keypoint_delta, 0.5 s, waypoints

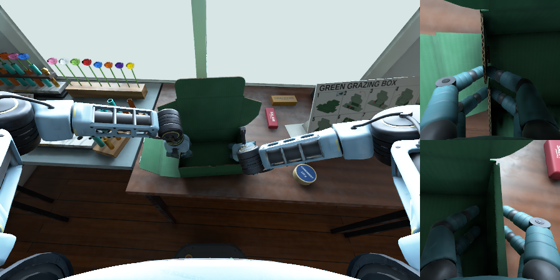R 129 585 384, 6 74 67, 99 -13 5, 30, tips 19 -23 131, 19 23 131, -19 23 131, -19 -23 131. L -112 566 351, -1 98 21, 100 1 1, 0, tips 20 0 126, 19 -13 129, -19 -7 127, -19 5 126. Base. Head 0 54. Camera 617, 0 81 59, 100 0 0

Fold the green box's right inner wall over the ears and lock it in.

R513486517493512477460524476t500510500i500493500m500490500r500507500 L500502501530500500473501500t499522503i500484501m500482502r500519503 B500500500
